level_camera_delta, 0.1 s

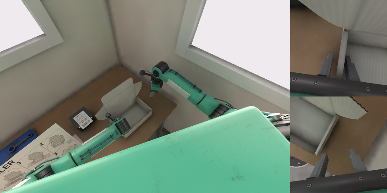R 44 687 490, -18 98 2, 10 0 99, 51. L -207 829 301, -41 86 30, 71 10 69, 28. Base. Camera 1654, 0 84 55, 100 0 0

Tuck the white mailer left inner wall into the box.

R500500500 L498499500501499502497 B500500500
